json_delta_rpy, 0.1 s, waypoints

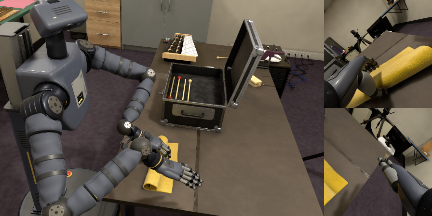R 519 -239 765, 8 1 -100, 99 10 8, 29, tips 55 104 74, 27 143 97, 5 153 102, -18 145 97, -40 123 85. L 456 -2 645, 34 -3 -94, -94 9 -34, 70, tips 15 -4 124, 21 -89 125, 4 -89 125, -12 -89 122, -28 -92 108. Base. Camera 477 -980 1608, -2 82 -57, 100 7 6

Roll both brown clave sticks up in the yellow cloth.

{"right": {"position": {"x": 0.6, "y": 0.1, "z": -0.5}, "grip": 0.31, "thumb": {"thumb_x": 0.3, "thumb_y": -0.5, "thumb_z": 0.3}, "index": {"index_x": -0.1, "index_y": 0.0, "index_z": 0.0}, "middle": {"middle_x": -0.4, "middle_y": -0.4, "middle_z": 0.4}, "ring": {"ring_x": 0.1, "ring_y": -0.2, "ring_z": -0.1}, "little": {"little_x": 0.2, "little_y": -0.1, "little_z": 0.0}}, "left": {"position": {"x": 9.1, "y": -0.1, "z": 14.1}, "rotation": {"roll": 0.0, "pitch": 0.1, "yaw": 0.5}, "grip": 0.72, "thumb": {"thumb_x": 0.0, "thumb_y": -0.8, "thumb_z": 0.1}, "index": {"index_x": 0.0, "index_y": -0.1, "index_z": 0.0}, "middle": {"middle_x": 0.0, "middle_y": -0.1, "middle_z": 0.0}, "ring": {"ring_x": 0.0, "ring_y": -0.2, "ring_z": 0.0}, "little": {"little_x": -0.1, "little_y": -0.3, "little_z": 0.2}}, "base": {"forward": 0.1, "left": 0.0, "turn_left": -0.1}}
